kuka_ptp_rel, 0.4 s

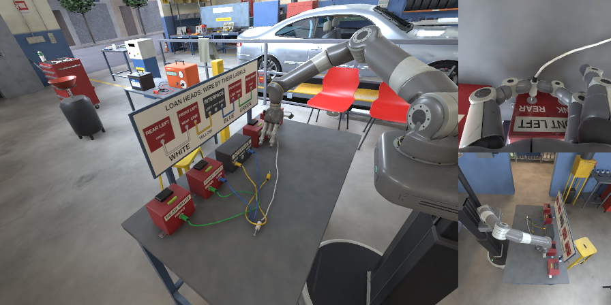R joints 60 69 49 81 -72 65 -105, 614 -313 44, 2 5 -100, 5 100 5, 8, tips 0 -17 158, 30 94 176, 0 14 160, -30 105 172. Torso joints 867. Base. Camera 286 685 679, 44 -69 -58, -87 -49 -8

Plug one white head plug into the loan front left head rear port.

PTP_REL {A1 2.60, A2 -0.31, A3 1.67, A4 3.06, A5 -1.10, A6 -2.98, A7 2.24}
GRIP(14.5)
SET_thumb({thumb_x 0.0, thumb_y -11.5, thumb_z 3.6})
SET_middle({middle_x 0.0, middle_y 15.2, middle_z 6.8})
SET_ring({ring_x 0.0, ring_y -1.5, ring_z 1.4})
SET_torso({t1 -1.7})
